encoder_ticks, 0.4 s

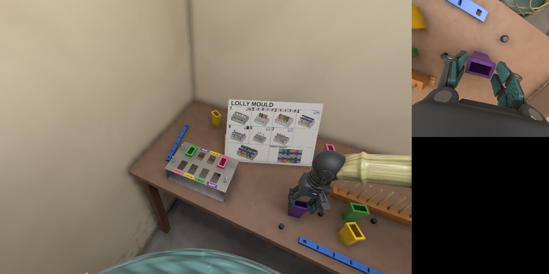R joints 107 45 50 125 83 60 -108, 573 -171 96, 1 0 -100, -9 100 0, 62. Torso joints 729. Base. Camera 126 29 780, 66 26 -71, 37 -93 0
3263,2561,2619,3473,2996,2736,824,62,729,0,0,2048

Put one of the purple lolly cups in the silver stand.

3268,2562,2620,3475,3002,2738,825,45,729,0,0,2048
